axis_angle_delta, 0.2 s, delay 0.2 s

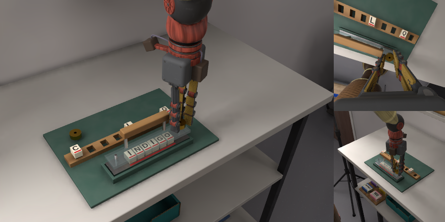R 563 -11 75, 0 0 -100, 47 -88 0, 26. Camera 69 339 597, 65 -42 -64, -52 -86 3

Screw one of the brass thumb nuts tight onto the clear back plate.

position: -0.1 0.0 0.1; rotation: 0.00 0.01 -1.00 6.4; gripper: 4.1
